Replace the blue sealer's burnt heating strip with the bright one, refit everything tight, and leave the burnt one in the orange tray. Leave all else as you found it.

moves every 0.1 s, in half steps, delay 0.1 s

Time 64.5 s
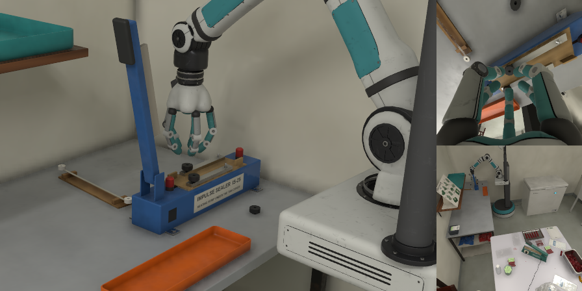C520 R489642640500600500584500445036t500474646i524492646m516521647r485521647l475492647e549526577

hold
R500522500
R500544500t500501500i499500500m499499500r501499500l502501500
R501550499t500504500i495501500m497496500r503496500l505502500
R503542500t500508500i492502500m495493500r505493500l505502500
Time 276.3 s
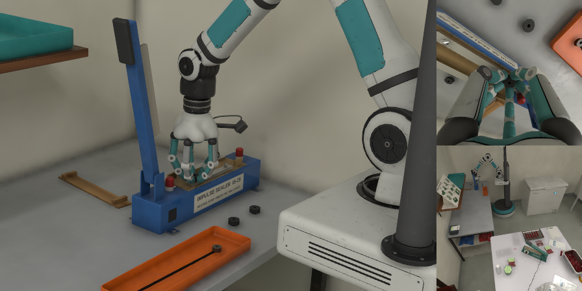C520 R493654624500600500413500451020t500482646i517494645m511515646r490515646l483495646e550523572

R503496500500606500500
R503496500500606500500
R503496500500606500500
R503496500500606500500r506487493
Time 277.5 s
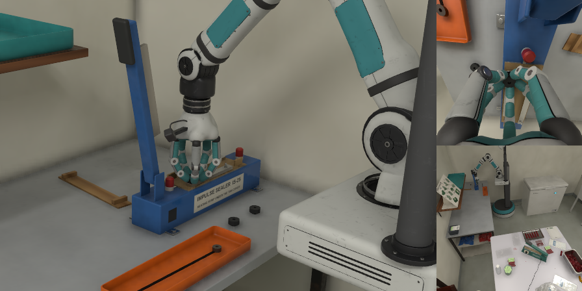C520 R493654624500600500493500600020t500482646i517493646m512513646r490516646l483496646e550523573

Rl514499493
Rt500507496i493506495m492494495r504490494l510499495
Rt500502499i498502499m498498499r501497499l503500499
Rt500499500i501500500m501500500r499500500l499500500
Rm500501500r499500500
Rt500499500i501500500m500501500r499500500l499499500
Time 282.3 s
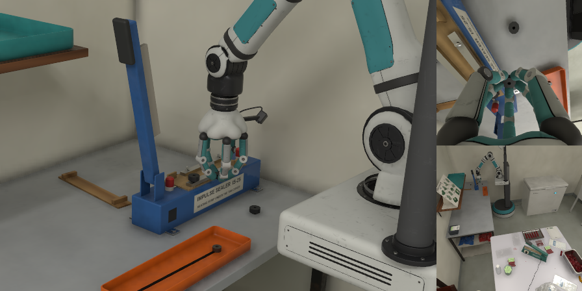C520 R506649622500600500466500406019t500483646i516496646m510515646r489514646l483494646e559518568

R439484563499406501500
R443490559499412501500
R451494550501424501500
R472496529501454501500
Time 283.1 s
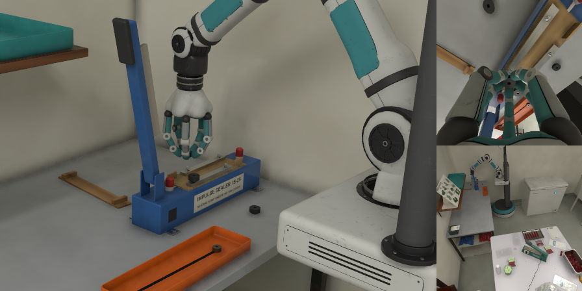C520 R489645639500600500551500414019t500483646i516495646m510515646r489514646l483494646e548527578

hold
R503510500
R504520501
R503524503
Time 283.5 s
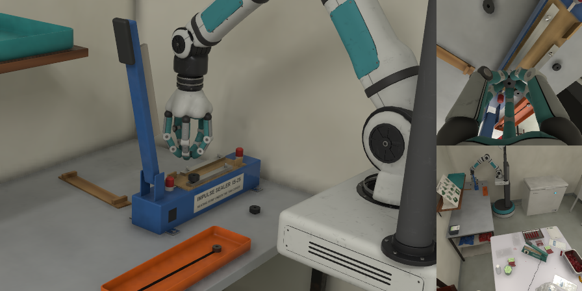C520 R489646639500600500551500414019t500483646i516495646m511515646r490515646l483495646e548527579

R501522501
R503518500
R503514500
R503512500
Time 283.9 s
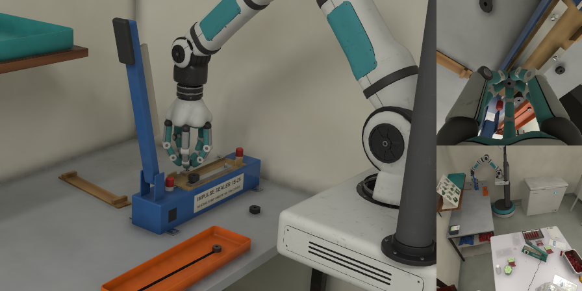C520 R489651640500600500551500414019t500483646i516495646m511515646r490515646l483495646e546529581

R503510500
hold
R503504500i481506488r512482487l518508488
hold
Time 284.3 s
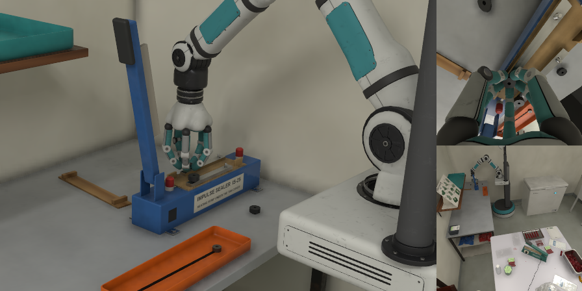C520 R489653640500600500551500414019t500483646i516495646m511515646r490515646l483495646e546530581

hold
R503504500500544500500t500512493i482505489m488485489r511483489l517507490
R503504500500586500500t500511494i484505490m489486490r510485490l515507491
R501504499500604500500m490487491r509485490l514507491
R501504499500606500500i485505491r509485491l514506492
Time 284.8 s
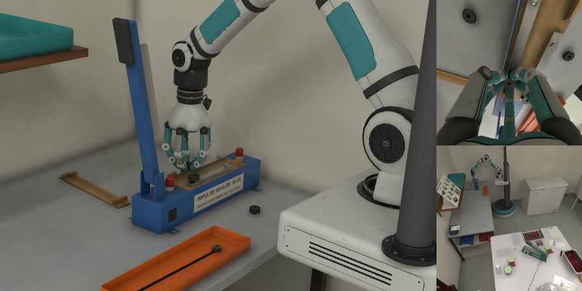C520 R489653640500600500514500401020t500483646i516495646m511515646r490515646l483495646e546530581

R503502500500608500500t500510495r508486491l513506492
R503502500500608500500m490487492
R501502499500608500500i485504492
R500502500500606500500
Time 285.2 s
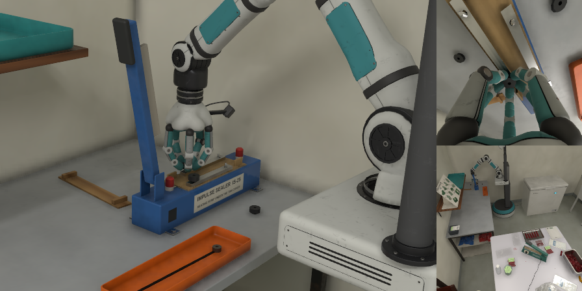C520 R489653640500600500440500420020t500483646i516495646m511515646r490515646l483495646e546530581

R500502500500606500500
R501502501500608500500
R503502500500608500500i485505491m490488492r507487492l512506493
R501502501500606500500
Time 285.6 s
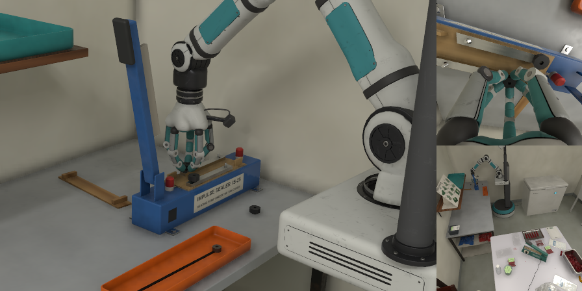C520 R489653640501600500401501485020t500482646i516494646m511515646r490515646l483495646e546530581

R501502501501606501500
R501500501501608501500
R501500501500608500500
R501500501500608500500
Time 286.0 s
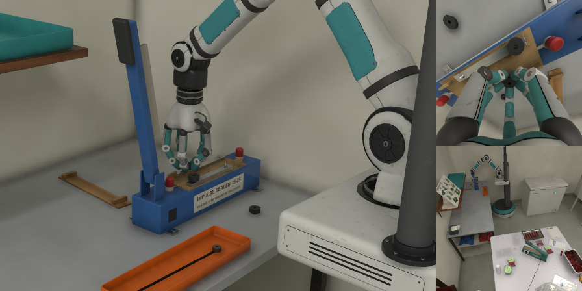C520 R489653640500600500419500559020t500482646i516494646m511515646r490515646l483495646e546530581

R501500501500606500500
R501500501501606501500
R501500501501608501500i486506492m490488492l513505493
R503500500500608500500
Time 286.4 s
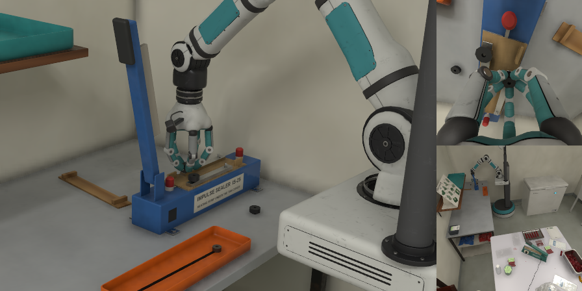C520 R489653640500600500484500599020t500482646i516495646m511515646r490515646l483495646e546530581

R503500500500606500500
R503500500500606500500
R503500500500608500500
R503498500500608500500
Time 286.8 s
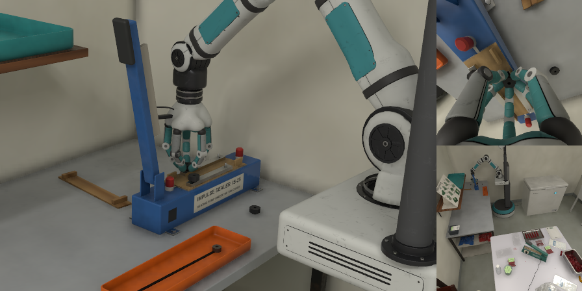C520 R489653640500600500558500581020t500482646i516495646m510515646r489515646l483494646e546530581

R503498500501606501500i486505492l512507493
R503498500501606501500
R503498500500606500500
R503498500500606500500t500506497i492503496m494493496r504493496l507504496
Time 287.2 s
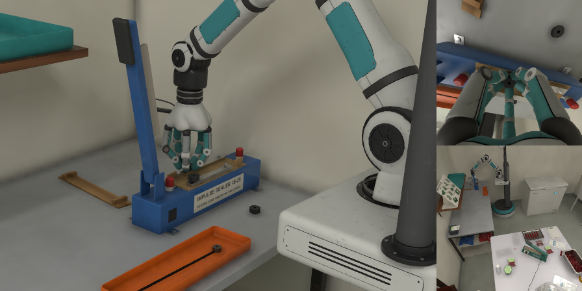C520 R489653640500600500599500516020t500482646i516495646m510515646r490515646l483494646e546529581

R503498500500606500500t500501500i499500500m499499500r500499500l501500500
R503498500500596500500t500499500i501500500m500501500r499500500l500499500
R501498499500558500500l499500500
R501500499500520500500t500499499i501500499m500501499r500500499l499500499
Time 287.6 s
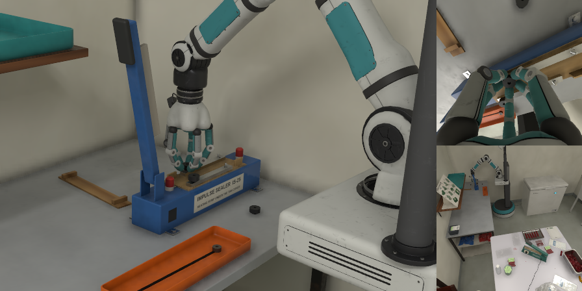C520 R489653640500600500585500448023t500481647i518494647m511516647r489516647l482494647e546529581

Rm500501499r499501499
R503498500t500496500i504499500m503503500r497504500l496499500
R503498500500498500500t500493500i508498500m504505500r496506500l494498500
R503498500500466500500t500494500i506498500m503504500r497504500
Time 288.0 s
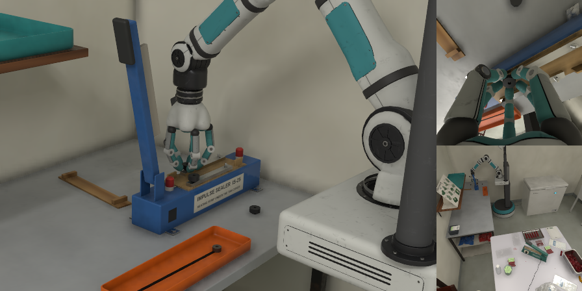C520 R489653640500600500584500445028t500478646i520494646m513518646r487518646l480493646e546530581

R503498500500424500500t500497500m502502500r498502500
R503498500500400500500
R501498499499394501500
R501498499499394501500
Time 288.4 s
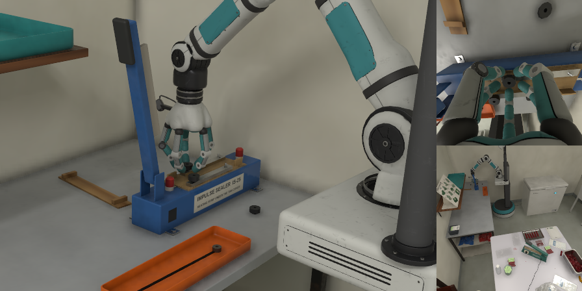C520 R489653640500600500600500498036t500474646i525492646m515521646r485521646l475492646e546529581

R501498501500394500500
R503498500500394500500
R503498500500394500500
R503498500500396500500
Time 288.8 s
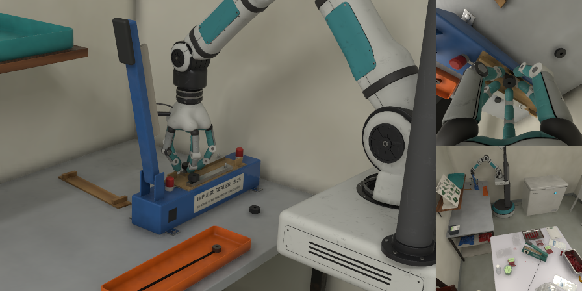C520 R489653640500600500572500569036t500474646i525492646m515521646r485521646l475492646e546530581

R503498500500396500500
R503498500499394501500
R503498500499394501500
R501498501500394500500
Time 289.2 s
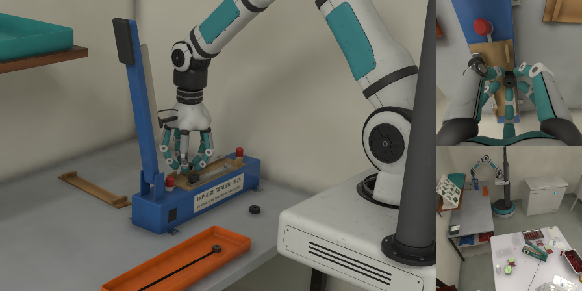C520 R489653640500600499503501600036t500474646i525492646m515521646r485521646l475492646e546529581

R500498500500394500500
R501500499500394500500
R503500500500396500500
R503498500500396500500
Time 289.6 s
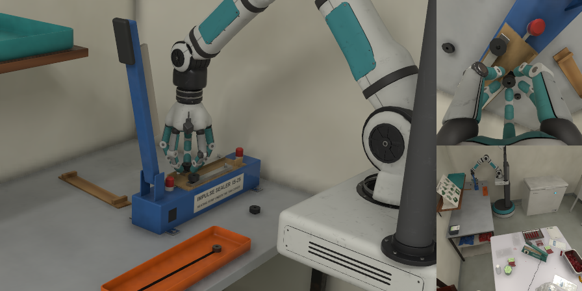C520 R489653640500600500432501573036t500474646i525492646m515521646r485521646l475492646e546530581

R503498500500394500500
R503498500500394500500
R501498499500394500500
R501498499500394500500
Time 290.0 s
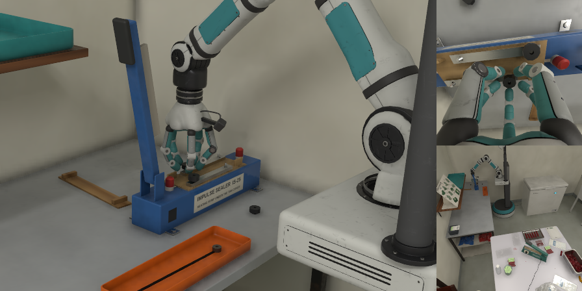C520 R489653640501600500400501504036t500474646i525492646m515521646r485521646l475492646e546530581

R503498500500394500500
R503498500500396500500i499500500
R503498500500396500500t500504500i496501500m498497500r502497500l503501500
R503498500500394500500t500507500i493502500m496494500r504495500l506502500
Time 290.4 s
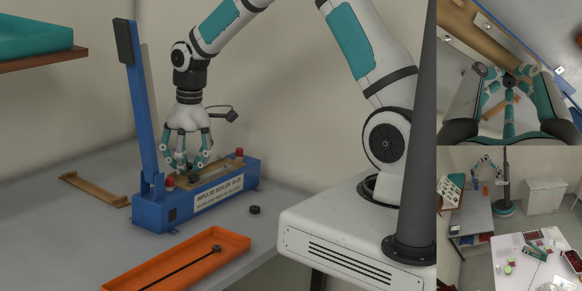C520 R489653640501600500426501433036t500474646i525492646m515521646r485521646l475492646e546530581

R503498500499394501500t500510500i491503500m494492500r506492500l509503500
R503498500499394501500t500502499i496501498m497497498r502497498l504501498
R503498500501420501500t500500501i499500500m499500500r500500501l500500501
R501498499501498501500t500502499i497500499m499497499r502498499l503501499
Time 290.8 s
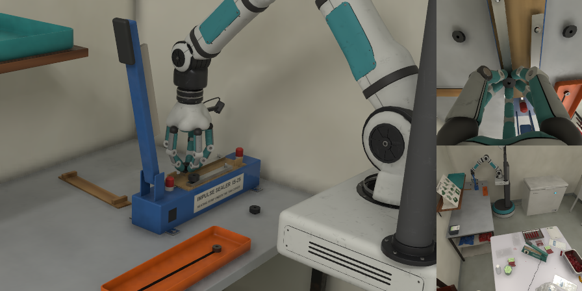C520 R489653640500600500493500400023t500481646i519495646m511516646r488516646l481493646e546530581

R500498500500570500500t500507497i491503496m495492496r506493496l509503496
R501498501500602500500t500510495i486505493m492488493r509488493l514505493
R503498500500606500500t500511494i484506491m490488492r509488492l515504492
R503498500500606500500t500510495r508488493
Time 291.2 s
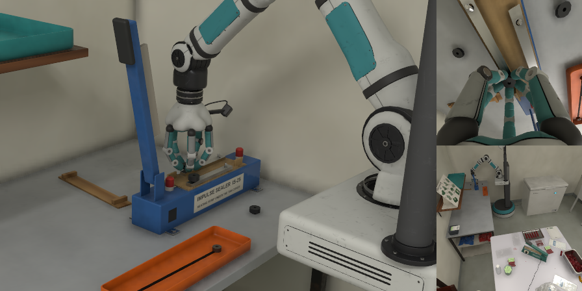C520 R489653640500600500448500415019t500482646i517494646m511514646r490514646l482495646e546529581

R503498500500606500500i485505492l514502493
R503498500500606500500r508489493
R503498500500606500500
R503498500500606500500
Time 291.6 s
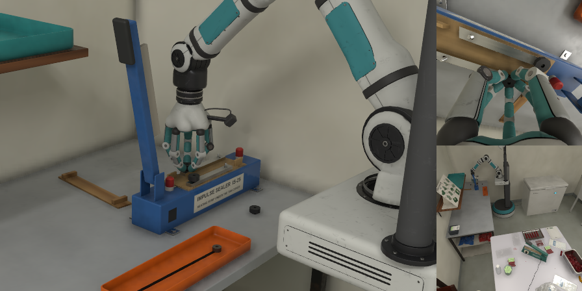C520 R489653640500600500403500476019t500482646i517495646m510514646r489514646l482495646e546529581

R503498500500606500500
R503498500500606500500
R503498500500606500500
R503498500500604500500
